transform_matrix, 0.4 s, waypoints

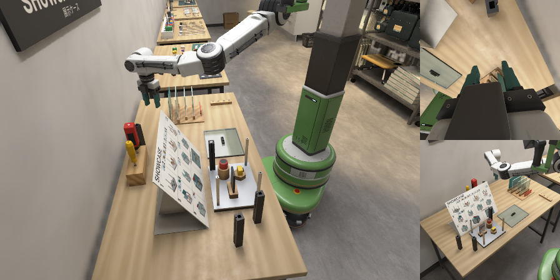R 876 -177 213, 0 0 -100, 63 -78 0, 52. Base. Camera 1063 899 768, -33 -73 -60, -90 44 -4
matrix: 0.777 0.630 -0.003 0.876 0.630 -0.777 -0.003 -0.177 -0.004 0.000 -1.000 0.213; gripper: 0.052
base: 0.000 0.000 0.000

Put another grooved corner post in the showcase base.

matrix: 0.777 0.630 -0.004 0.876 0.630 -0.777 -0.003 -0.177 -0.005 0.000 -1.000 0.213
base: 0.054 0.027 0.000
